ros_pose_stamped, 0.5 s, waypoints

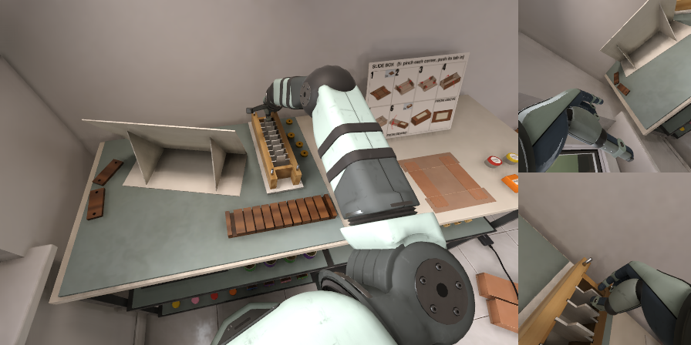R 687 -419 117, 9 -5 -100, 89 -44 10, 7, tips 13 25 105, 13 52 106, 5 37 62, -8 34 55. L 391 342 351, -1 0 -100, -97 25 1, 61, tips 13 11 103, 13 -89 104, 5 -37 62, -8 -34 56. Base. Head -31 53. Camera 119 -39 673, 51 -31 -80, -51 -86 0
right_pose: {position: {x: 0.6872, y: -0.4187, z: 0.1171}, orientation: {x: 0.849, y: 0.526, z: 0.025, w: 0.043}}
right_gripper: {position: 0.0068}
right_thumb: {thumb_x: 0.0126, thumb_y: 0.0251, thumb_z: 0.1047}
right_index: {index_x: 0.0128, index_y: 0.0524, index_z: 0.1055}
right_middle: {middle_x: 0.0050, middle_y: 0.0367, middle_z: 0.0615}
right_ring: {ring_x: -0.0084, ring_y: 0.0338, ring_z: 0.0552}
left_pose: {position: {x: 0.3908, y: 0.3416, z: 0.3509}, orientation: {x: 0.614, y: -0.789, z: -0.004, w: 0.002}}
left_gripper: {position: 0.0608}
left_thumb: {thumb_x: 0.0127, thumb_y: 0.0106, thumb_z: 0.1032}
left_index: {index_x: 0.0129, index_y: -0.0890, index_z: 0.1038}
left_middle: {middle_x: 0.0053, middle_y: -0.0366, middle_z: 0.0624}
left_ring: {ring_x: -0.0084, ring_y: -0.0341, ring_z: 0.0557}
base: {forward: 0.0000, left: 0.0000, turn_left: 0.000}
head: {pan: -0.540, tilt: 0.929}

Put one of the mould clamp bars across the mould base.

right_pose: {position: {x: 0.6881, y: -0.4186, z: 0.2012}, orientation: {x: 0.849, y: 0.526, z: 0.024, w: 0.043}}
right_gripper: {position: 0.0063}
right_thumb: {thumb_x: 0.0124, thumb_y: 0.0253, thumb_z: 0.1043}
right_index: {index_x: 0.0130, index_y: 0.0530, index_z: 0.1048}
right_middle: {middle_x: 0.0047, middle_y: 0.0369, middle_z: 0.0617}
right_ring: {ring_x: -0.0084, ring_y: 0.0338, ring_z: 0.0546}
left_pose: {position: {x: 0.3904, y: 0.3419, z: 0.3509}, orientation: {x: 0.614, y: -0.789, z: -0.004, w: 0.002}}
left_gripper: {position: 0.0611}
left_thumb: {thumb_x: 0.0126, thumb_y: 0.0103, thumb_z: 0.1033}
left_index: {index_x: 0.0133, index_y: -0.0890, index_z: 0.1042}
left_middle: {middle_x: 0.0055, middle_y: -0.0364, middle_z: 0.0630}
left_ring: {ring_x: -0.0088, ring_y: -0.0343, ring_z: 0.0557}
base: {forward: 0.0001, left: 0.0000, turn_left: 0.000}
head: {pan: -0.542, tilt: 0.928}
